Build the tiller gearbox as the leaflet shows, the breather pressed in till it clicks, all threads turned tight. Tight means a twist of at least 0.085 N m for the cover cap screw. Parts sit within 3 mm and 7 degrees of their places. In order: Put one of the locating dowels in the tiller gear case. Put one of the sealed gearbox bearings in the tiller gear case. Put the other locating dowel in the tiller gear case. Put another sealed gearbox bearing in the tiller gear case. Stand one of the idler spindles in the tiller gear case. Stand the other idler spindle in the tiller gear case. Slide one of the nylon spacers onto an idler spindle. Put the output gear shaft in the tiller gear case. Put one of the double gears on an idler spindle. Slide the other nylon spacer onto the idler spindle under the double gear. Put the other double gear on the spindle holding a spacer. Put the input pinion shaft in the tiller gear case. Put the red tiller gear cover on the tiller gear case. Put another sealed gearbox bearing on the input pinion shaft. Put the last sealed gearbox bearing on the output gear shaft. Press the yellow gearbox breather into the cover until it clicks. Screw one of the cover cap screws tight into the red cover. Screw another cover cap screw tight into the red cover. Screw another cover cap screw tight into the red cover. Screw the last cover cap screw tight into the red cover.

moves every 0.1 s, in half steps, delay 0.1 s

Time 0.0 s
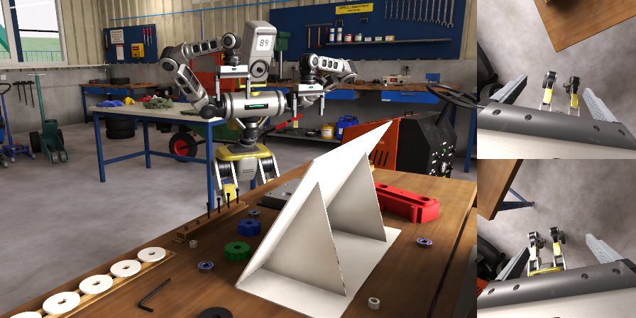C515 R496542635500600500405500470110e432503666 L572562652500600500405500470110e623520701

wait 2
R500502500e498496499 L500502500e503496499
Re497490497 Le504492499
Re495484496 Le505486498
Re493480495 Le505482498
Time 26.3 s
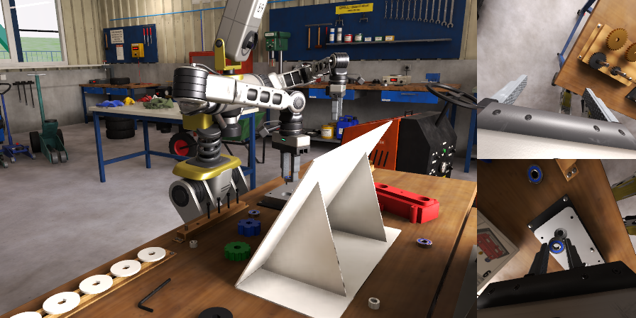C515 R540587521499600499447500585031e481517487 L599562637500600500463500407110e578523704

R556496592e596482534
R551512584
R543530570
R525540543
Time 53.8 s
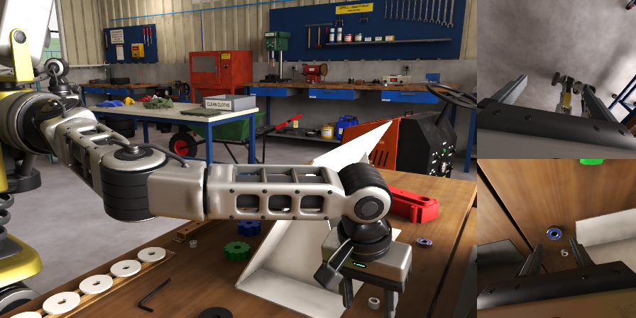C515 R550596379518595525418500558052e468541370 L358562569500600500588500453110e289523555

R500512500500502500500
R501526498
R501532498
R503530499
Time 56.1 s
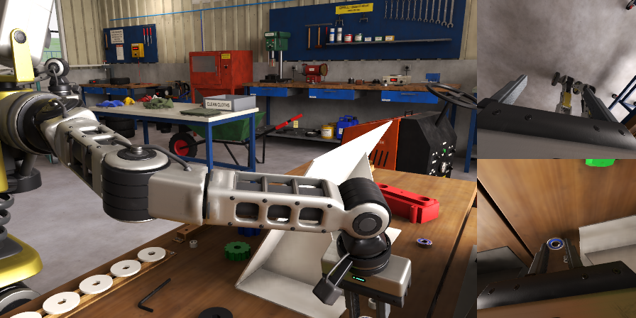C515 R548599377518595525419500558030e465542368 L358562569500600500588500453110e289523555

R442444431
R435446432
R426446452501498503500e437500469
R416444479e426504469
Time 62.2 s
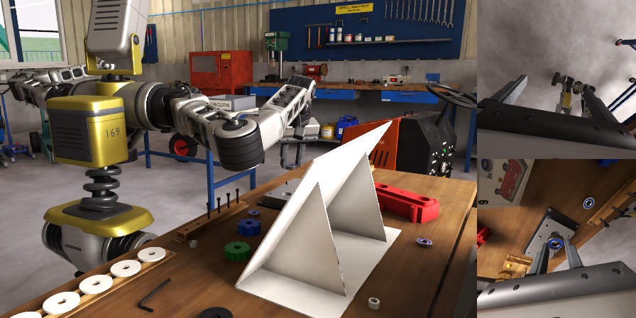C515 R535574504492595530403500475030e503542429 L380562622500600500595500469110e315523596

R496508511500464500500
R495506513500462500500
R498506512500462500500
R498508512500464500500
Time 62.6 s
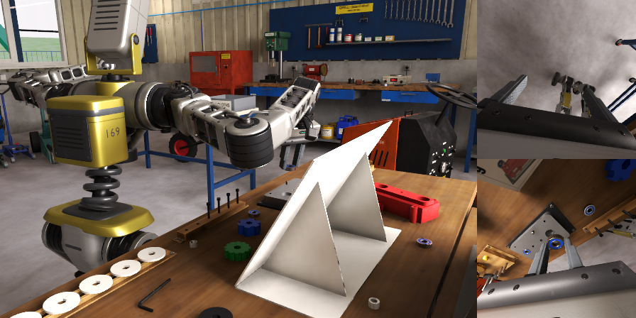C515 R535575507484595526414500450030e508541432 L380562622500600500595500469110e315523596

R498508512500464500500
R498506512500462500500
R498506512500462500500e526498518
R499506510500464500500e525502519
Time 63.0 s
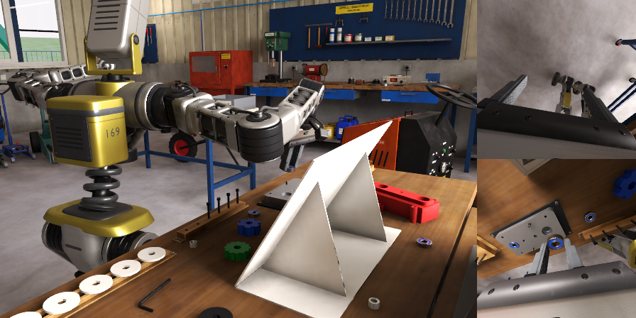C515 R534577509477595521431499428030e513540436 L380562622500600500595500469110e315523596

R499506510500464500500
R499508510500462500500
R498508512500462500500
R498508512500464500500
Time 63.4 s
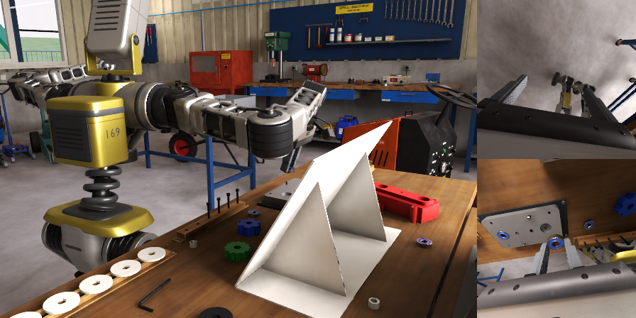C515 R534578511472595514454499411030e518539440 L380562622500600500595500469110e315523596

R499508510500464500500
R499508510500462500500
R499508510500462500500
R500510511500464500500
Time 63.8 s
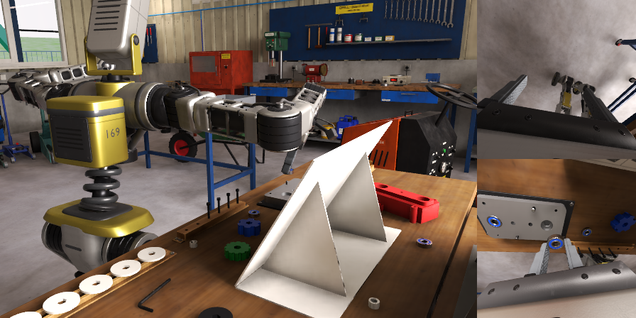C515 R533580514469595506480500402030e523537444 L380562622500600500595500469110e315523596

R500512511500464500500
R500514511501462498500
R500516511501462498500
R500520511502464501500
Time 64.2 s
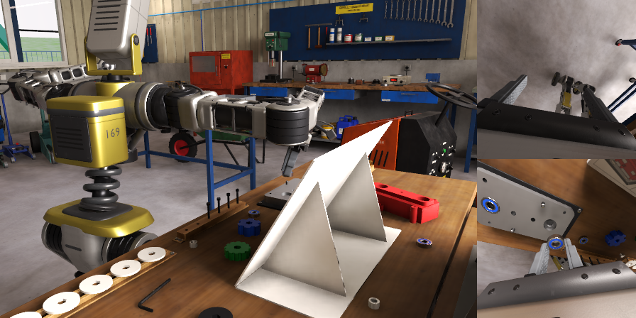C515 R534583516470595497508500400030e527535449 L380562622500600500595500469110e315523596

R501528509500466500500
R499536508500468500500
R500538506500478500500
R501538503500490500500
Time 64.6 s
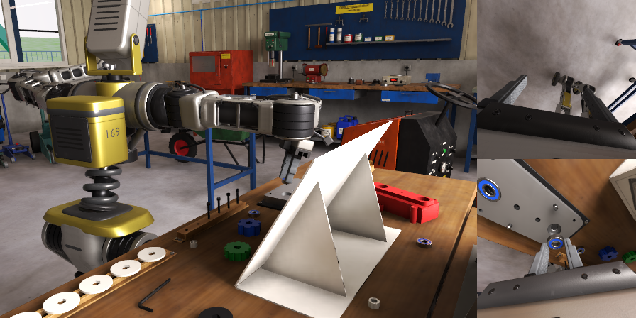C515 R534590518470595490530500405030e530534454 L380562622500600500595500469110e315523596

R500526500
R500514500
hold
hold
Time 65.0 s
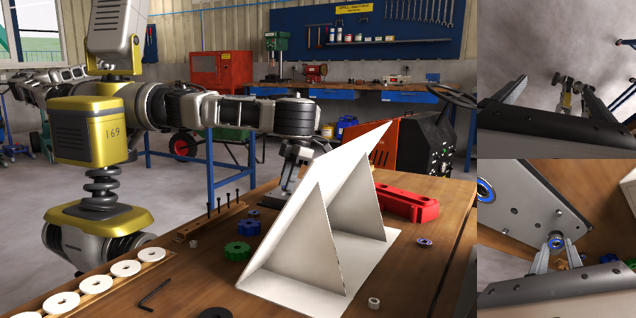C515 R534594518471595490531500405030e531534454 L380562622500600500595500469110e315523596

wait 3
R496506499497498509500
R494512498494498517500
R496512499495500515500
R499510497
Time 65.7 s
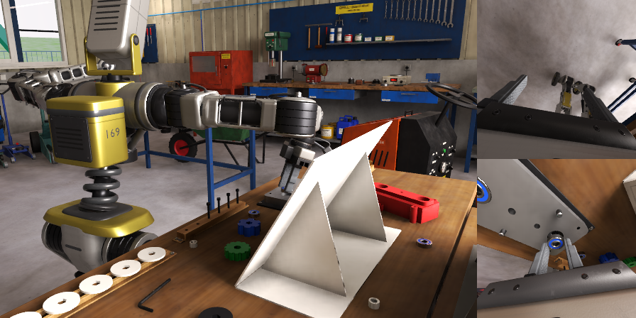C515 R533596518464592488532500405030e532533457 L380562622500600500595500469110e315523596

R501508498499500502500
R500506500
R501502503
R504502501
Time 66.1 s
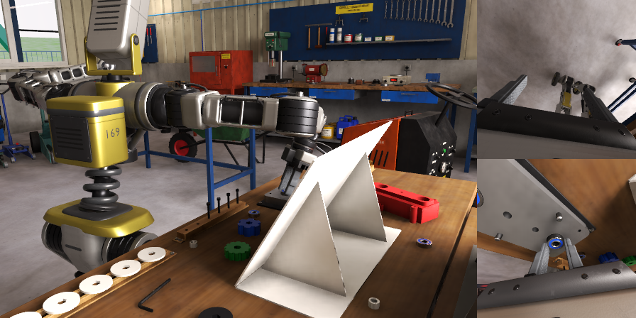C515 R533597517462591487532500405030e533533457 L380562622500600500595500469110e315523596

R506502502
hold
R502500501502500494500
R502502501504500489500
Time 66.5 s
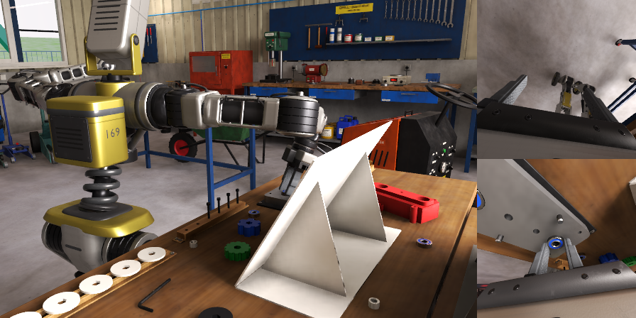C515 R534598518462592487532500405030e533533457 L380562622500600500595500469110e315523596

R500502500505500487500
R498502499505500487500
hold
hold
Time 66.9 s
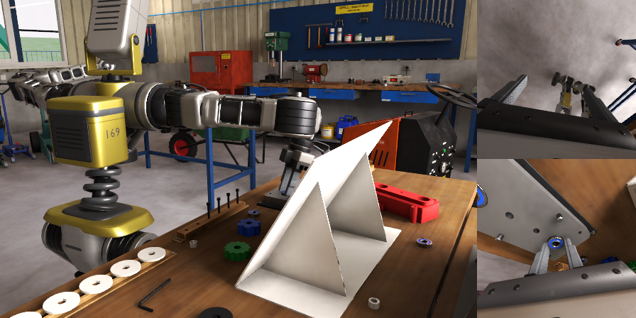C515 R533598518471595490532500405030e531534454 L380562622500600500595500469110e315523596

hold
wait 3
R499500497
hold
hold
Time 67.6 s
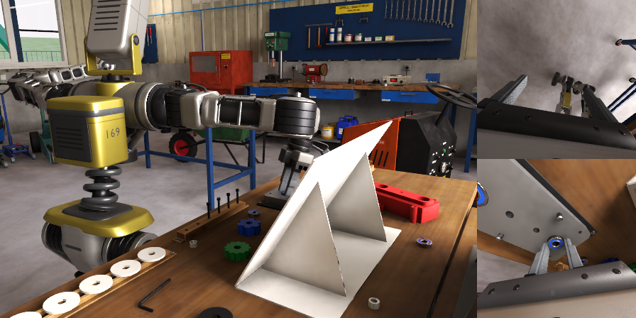C515 R533598518471595490532500405030e531534454 L380562622500600500595500469110e315523596

R500500500500500500511
hold
hold
hold
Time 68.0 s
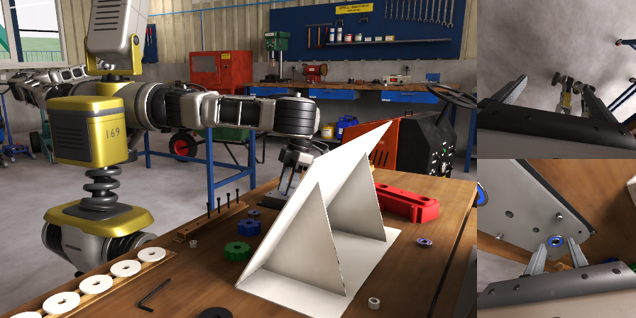C515 R533598517471595490532500405041e531534454 L380562622500600500595500469110e315523596

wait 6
R501484503
R507464509501500498486
R523450530502498494500
R543448553503498491500
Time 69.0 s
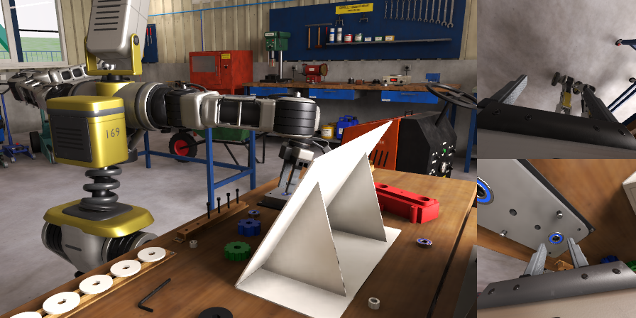C515 R534593519472595491532500405027e532533456 L380562622500600500595500469110e315523596

R557458571504496489500
R565470580505494487500
R568478584505494485500e531480579 Le501500498
R570480584505496485500
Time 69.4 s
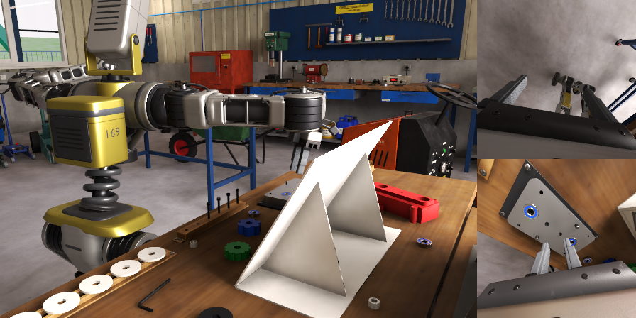C515 R547585535480598493535500406027e539531471 L380562622500600500595500469110e315523596

R572476585505496485500
R568478584505496485500
R568478584505494485500
R569482582507494486500
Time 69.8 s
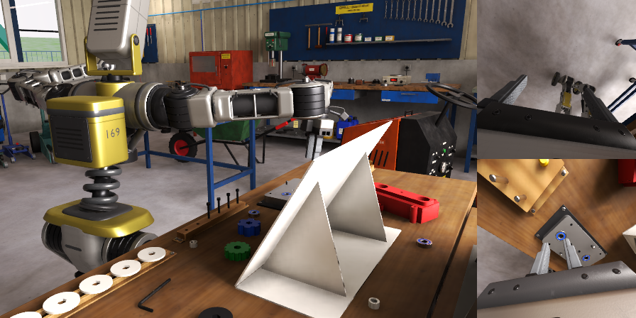C515 R562580553491599496538500408027e542526489 L380562622500600500595500469110e315523596

R562502575507496486500
R553522561505496487500
R532534537
R514538514
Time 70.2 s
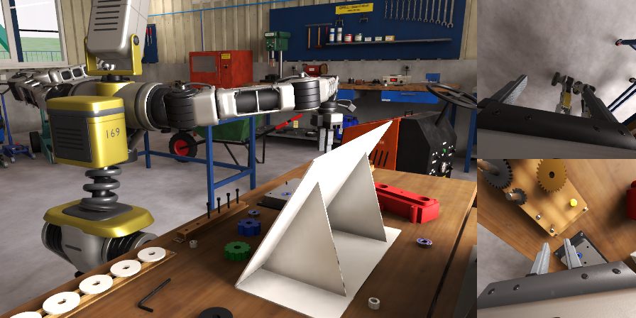C515 R574581567499600499541500409027e542526504 L380562622500600500595500469110e315523596

R504530501
R500516500
R500506500501500498500
hold
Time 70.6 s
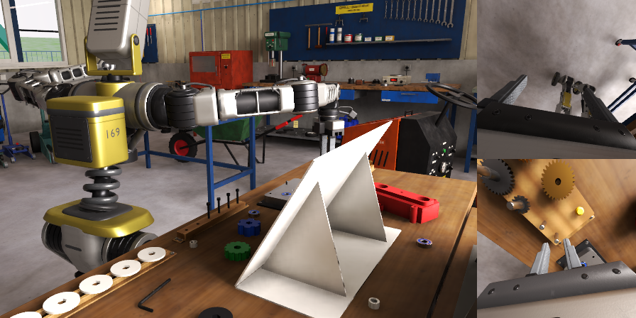C515 R574586568500600500542500409027e542528504 L380562622500600500595500469110e315523596

hold
hold
hold
R498516499
R498532499
